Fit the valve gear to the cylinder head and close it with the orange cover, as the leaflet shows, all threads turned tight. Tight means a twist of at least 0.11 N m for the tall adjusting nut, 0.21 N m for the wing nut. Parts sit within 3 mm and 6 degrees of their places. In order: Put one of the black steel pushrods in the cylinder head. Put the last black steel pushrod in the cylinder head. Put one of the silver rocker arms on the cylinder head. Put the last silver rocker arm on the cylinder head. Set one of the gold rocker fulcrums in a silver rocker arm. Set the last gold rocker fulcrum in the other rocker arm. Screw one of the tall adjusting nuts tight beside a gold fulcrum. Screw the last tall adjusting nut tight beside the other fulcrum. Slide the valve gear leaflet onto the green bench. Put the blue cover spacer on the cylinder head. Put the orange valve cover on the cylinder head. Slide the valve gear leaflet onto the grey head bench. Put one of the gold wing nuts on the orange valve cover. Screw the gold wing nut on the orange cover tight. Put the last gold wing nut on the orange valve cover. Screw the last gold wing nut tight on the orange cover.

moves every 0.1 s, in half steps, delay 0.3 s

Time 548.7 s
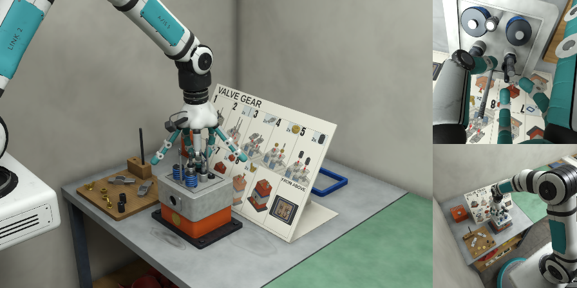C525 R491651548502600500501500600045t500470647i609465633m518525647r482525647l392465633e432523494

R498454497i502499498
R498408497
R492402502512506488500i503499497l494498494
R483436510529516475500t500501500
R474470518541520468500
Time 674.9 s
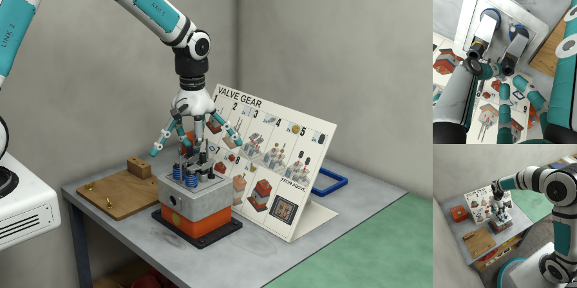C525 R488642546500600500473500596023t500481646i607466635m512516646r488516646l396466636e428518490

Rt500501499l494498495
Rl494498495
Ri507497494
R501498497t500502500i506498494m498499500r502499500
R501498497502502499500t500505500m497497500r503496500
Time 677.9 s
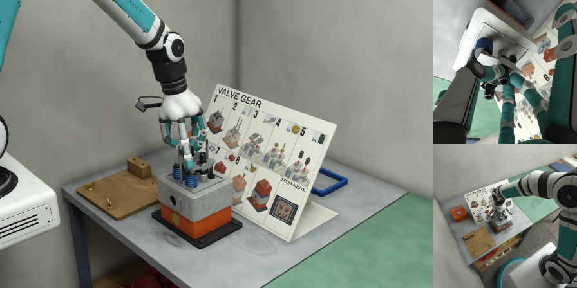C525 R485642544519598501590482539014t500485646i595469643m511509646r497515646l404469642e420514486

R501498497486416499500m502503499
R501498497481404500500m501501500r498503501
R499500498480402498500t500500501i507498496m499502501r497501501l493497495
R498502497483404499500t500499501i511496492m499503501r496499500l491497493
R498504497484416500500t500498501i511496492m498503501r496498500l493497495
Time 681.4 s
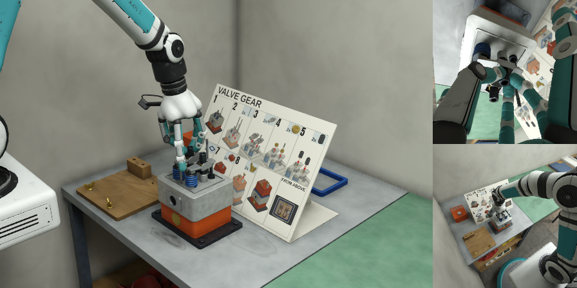C525 R485642544518598501596482520010t500488645i591471645m510507645r497514646l409470644e421514487

R501494495496474500500t500500499m500501499r499501499
R501494497497484499500t500499499m501502499r498502500
R501488497499492498500t500495499i506498496m502506499r495503500l493498496
R499478498t500494500i508497494m501507500r493503501l489496493
R499460498i515495489m500506501r493503501l485495490
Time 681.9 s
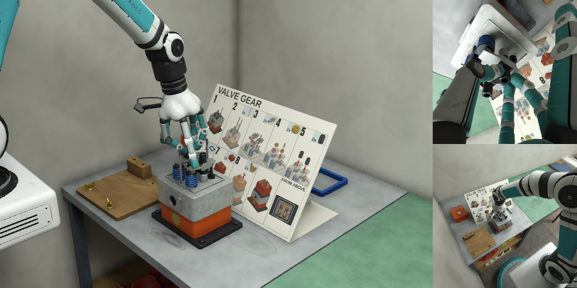C525 R485642543519598501586483548015t500485646i594469643m512509646r497516646l407470644e420514486

R503444501t500498501i513496490r494500501l487496490
R515450514i510497492r497499500
R527468526i506498495l494498494
R522484522m500500501
Rl497499497
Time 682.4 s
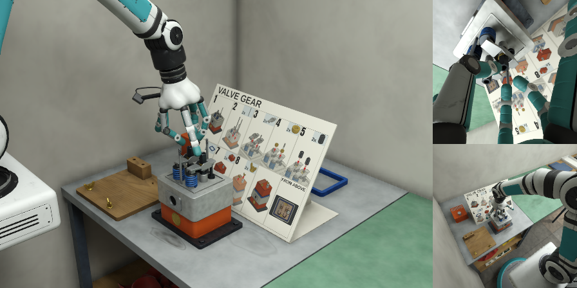C525 R485633544519598502584482551026t500479646i607465635m513516646r489518647l394466635e417512483

R500498496500500500500
Ri501500499
hold
hold
Rt500497501i501500499m502503501r498503501l501500501
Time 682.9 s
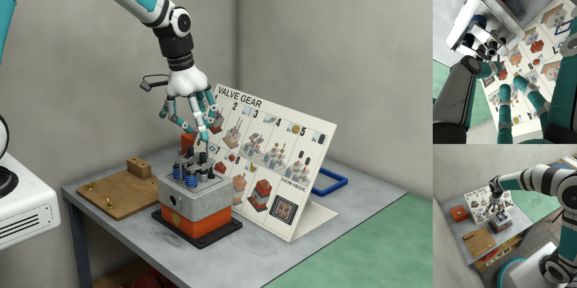C525 R489629548519598501584483551026t500479646i612464630m513517647r488517646l388464629e418513484

R499498498t500480506i495502504m511516505r488516505l507502506
Rt500460507i485505511m526536506r474536507l517505513
Rt500447503i478507513m535549500r465548501l524508516
Rt500452496i483505509m531543495r469542495l522507513
Rt500467493i489503505
Rt500482494i496501501
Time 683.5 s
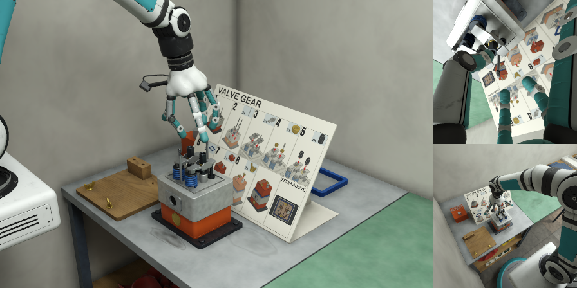C525 R489629548519598501584483551060t500461652i604466637m522530652r478531651l393465634e418513484

Rl502501501
hold
hold
R501442497505506497500t500501500
R502388499513512494500
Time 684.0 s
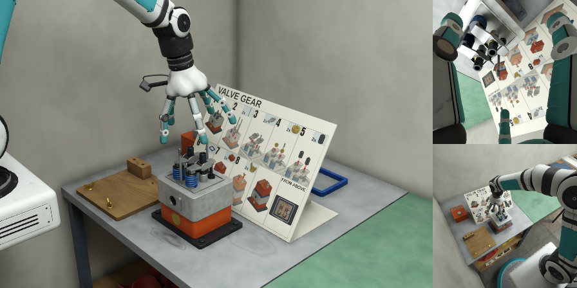C525 R489629548519598501584483551158t500410646i586472647m553572647r448572647l414472647e418513484

R504368500523516488500
R509372504532520483500
R516382516546528479500
R524394525561534477500
R535416535569540482500
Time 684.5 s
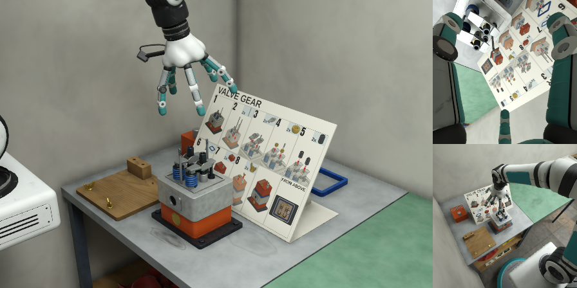C525 R490606549526596512587471539158t500410646i586472647m553573647r447572647l414472647e410508475

R545440543569544491500
R558464558562548507500
R569480573558554523500
R576494580553556534500
R577502582549556538500
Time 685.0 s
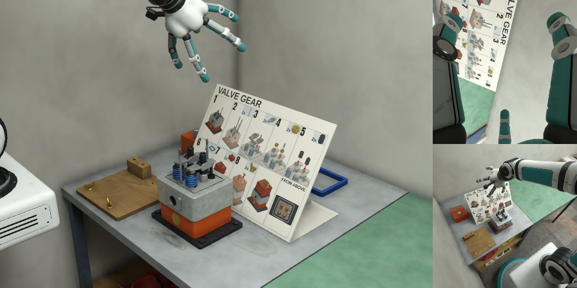C525 R500582560550573547586453481158t500410646i586472647m553573647r447572647l414472647e399505463

R573504579545556543500
R567504572537556546500
R548502553515546545500
R531500533496532544500
R521498520504524530500
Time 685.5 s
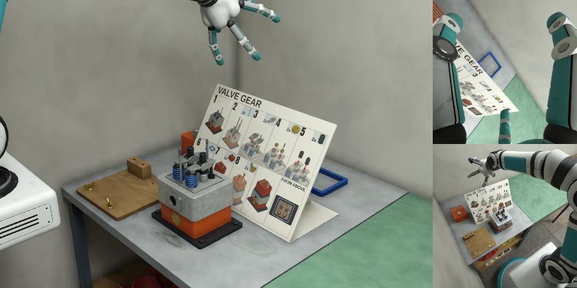C525 R521581582553568551567503426158t500410646i586472647m553573647r447572647l414472647e416511479

R514502512533524504500
R509500507549524485500
R502496499534514487500
hold
R502502499502500499500
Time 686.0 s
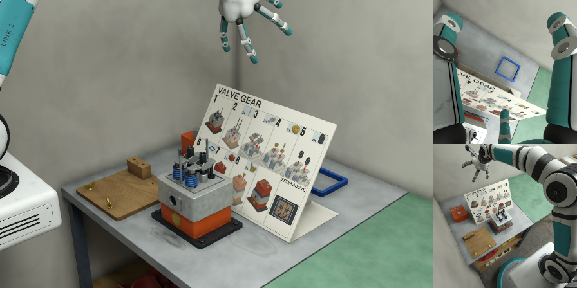C525 R528582591550572549539532414158t500410646i586472647m553573647r447572647l414472647e427518490

hold
hold
hold
hold
hold
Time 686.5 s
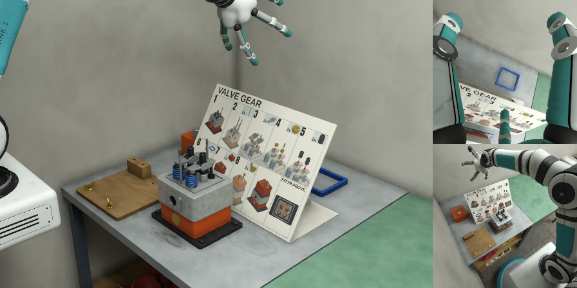C525 R529582591554565554538539416158t500410646i586472647m553573647r447572646l414472647e424516488

R500498496
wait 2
R498496497
hold
R499498498489494502500t500504500i497501500m498497500r502497500l503501500
R500496500470484509500t500508500i493502500m496495500r504494500l507502500
R500496500463480508500t500510500i490503500m494492500r506492500l509503500
R499496498471480501500t500511500i490503500m494492500r506491500l510503500
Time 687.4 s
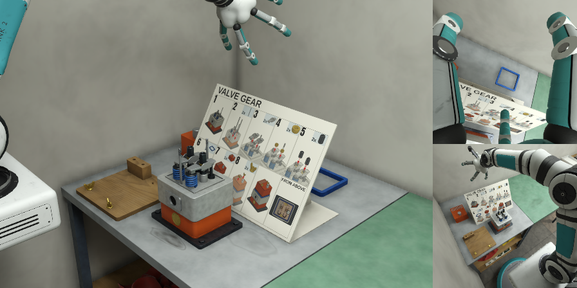C525 R528582591554564554538538416158t500410646i586472647m553573647r447572646l414472647e424516488

R493498497487480489500t500508500i490503500m494491500r507491500l510503500
R492498495504480472500t500506500i490504500m494491500r507491500l510503500
R491496496506476464500t500505500i490504500m494492500r507491500l510503500
R488496500491470466500t500505500i489504500m494492500r507491500l510503500
R490498503481464469500t500506500i489503500m494492500r507491500l510503500
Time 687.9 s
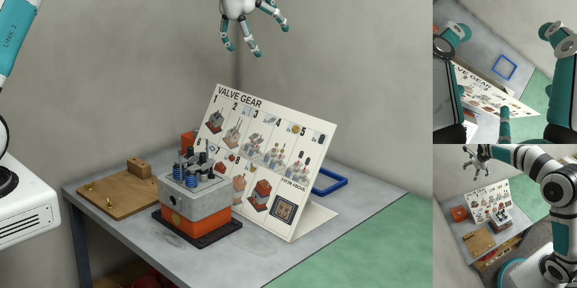C525 R528582592546577545552518416137t500424647i573476647m545562647r455561647l427476647e427519492

R489498504479462468500t500507500i489503500m494491500r507490500l510503500
R487496501476464468500t500508500i489503500m493491500r507490500l510503500
R485494502474464469500t500509500i489504500m493491500r507490500l511504500
R486496504474464472500t500509500i489504500m493491500r507490500l511504500
R486498504474464472500t500509500i489504500m493491500r507490500l511504500
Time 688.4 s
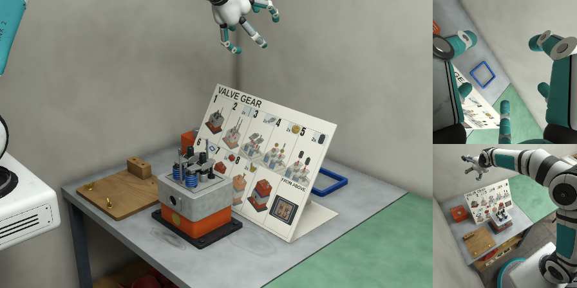C525 R525581593553566554575495434113t500431647i559481647m538551647r464550647l440480647e423516488

R486500504472464473500t500509500i488504500m493490500r506491500l511504500
R486502504468464475500t500510500i495502500m493491500r503496500l511503500
R488506503464464479500t500510500i495502500m497495500r502497500l506502500
R489510502461466489500t500511500i497501500m498496500l504501500
R492516502458468497500t500502500i497501499m498497499r502498499l503501499
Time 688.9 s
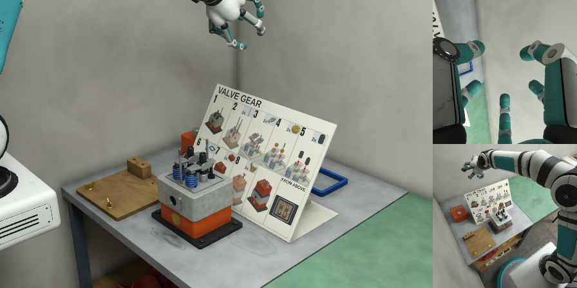C525 R521581595552565556585455473079t500446647i542486647m527537647r475534647l456486647e421515487

R493520504457468502500t500507498i487504496m492489496r508490496l512504496
R495526503456470508500t500502500i499500500m499500500r501499500l501500500
R495530503455474515500t500505500
R498532504459478520500t500501501i501499501m501502501r499501501l498499501
R501530502462484523500t500502501i503499501m502502501r498502501l497499501
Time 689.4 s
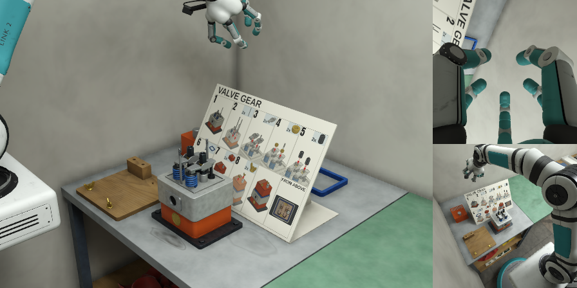C525 R518585596543577546582445515064t500457647i537488647m523530647r478531646l464488647e425519493

R499536498469484519500t500501500m501501500l498500500
R495556496484480508500
R495574496495480499500l499500500
R497578495496484498500
R500566496496490498500
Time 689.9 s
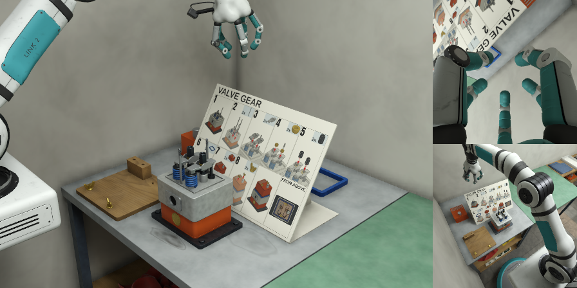C525 R517596597520597518581474553058t500461647i535489647m521530647r479529647l465488647e438536509

R501536497
hold
hold
hold
R498526497501498502500t500503500i497501500m498498500r502497500l503501500
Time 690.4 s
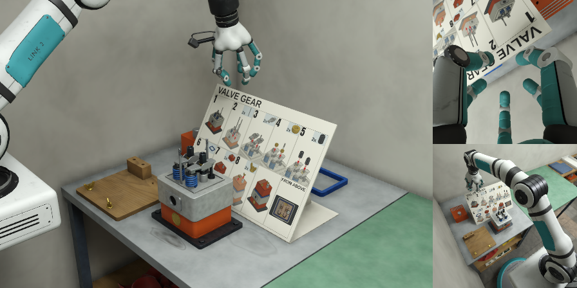C525 R517614597518597515573476564059t500462647i536488647m522530647r478530647l464489647e439538510

R496552493t500505500i495502500m497496500r503496500l505501500
R496556493i495502500r503496500
R496544493t500505500i494502500m497496500r503496500l505501500
R493534492t500505500i494502500m497496500r503496500l505502500
R494522490t500505500i494502500m497496500r503496500l505502500
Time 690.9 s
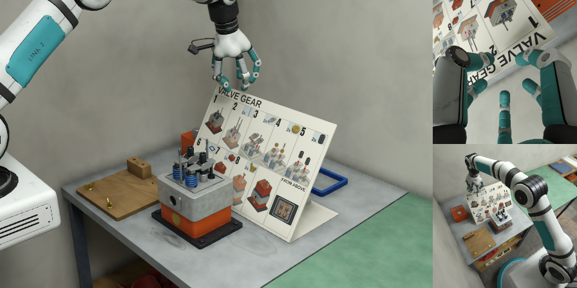C525 R516618597518597516573476564057t500463646i535489647m521530647r479529647l465489647e439539511

R496508493t500505500i494502500m497496500r503496500l505502500
Rt500505500i494502500m497496500r503495500l505502500
Rt500505500i494502500m497496500r503495500l505502500
Rt500505500i494502499m497496500r503495500l505502500
Rt500505500i494502499m497495500r501499499l505502500
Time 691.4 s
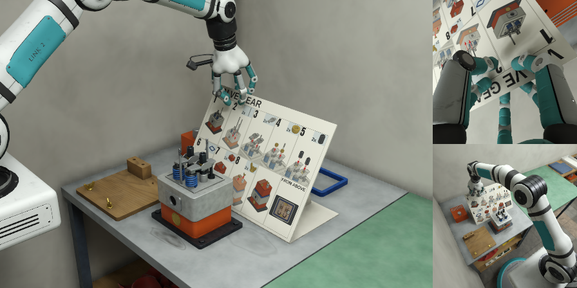C525 R515628595518597516573476564041t500472646i526492647m517523647r483523647l473491647e439539511

Rt500505500i494503499m500499499r500500499l506502499
Rt500505500i495502500l506502499
Rt500505500i495503500m501500499l506503499
Rt500505500i495503500l505502500
Rt500505500i494503500l504502500
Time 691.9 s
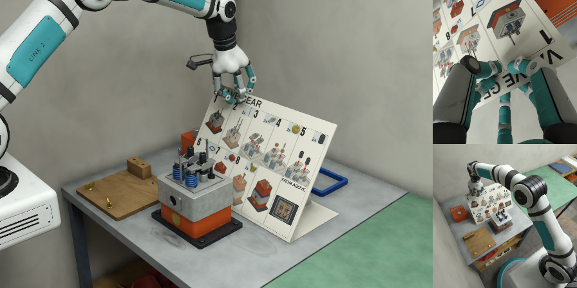C525 R515628596518597516573476564031t500479647i519493647m514520648r485520647l479492647e439539511

Rt500505500i494503499l505502500
Rt500505500i493504499l505502500
Rt500505500i493504499l505502500
R503498493t500506499i492504500l506503499
R510500485t500506499i492504500l506503499
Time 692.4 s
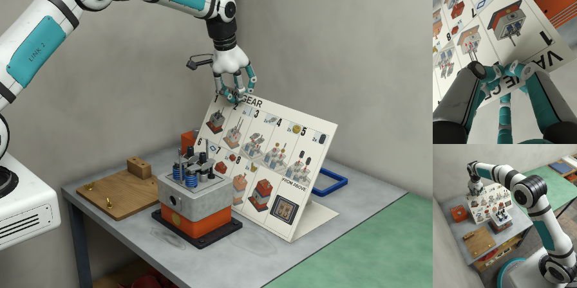C525 R515628596518597516573476564028t500486647i513494648m515522647r485522647l486495647e439539511

R518500475t500507499l508503501
R525500468t500505498i492504498m499495498l508502500
R531500463t500505496i491504494m496491496r503492497l507502495
R535500458
R539500453l505503494
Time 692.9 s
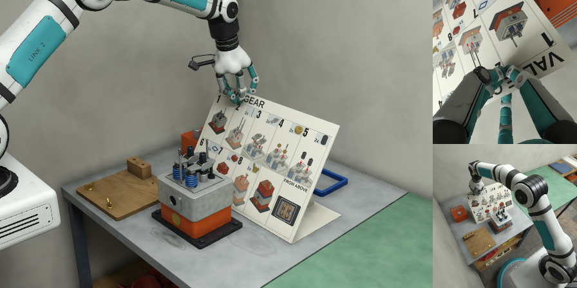C525 R517628593517597516573477564029t500490649i509496651m516525648r486524648l490497649e440539510

R544498448m497491497
R546498444l505503496
R548498443i492504495
R550498440l504503497
R553498438t500504497
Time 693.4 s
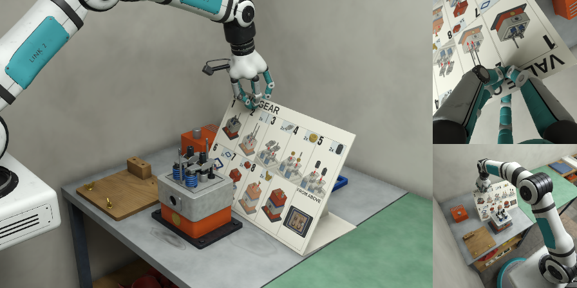C525 R525628583517597516573477564028t500490647i509497650m514525648r486523647l491497648e444538505

R554498435
R554498435i493504496
R556498434l503504498
R556500434
R556500434t500503498
